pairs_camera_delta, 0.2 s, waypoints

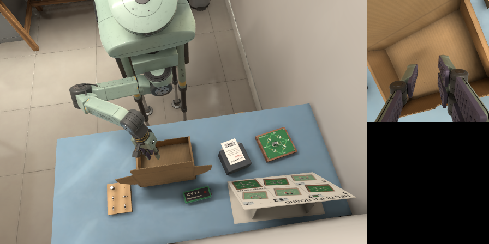R -131 144 1129, 22 60 77, -92 -14 37, 28. Base. Camera 1265, -2 -40 -92

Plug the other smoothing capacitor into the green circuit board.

position x=-123 y=+49 z=+16 rotation rx=+11.9 ry=+19.6 rz=+21.7 | base forward=+0 left=+0 turn_left=+0.0
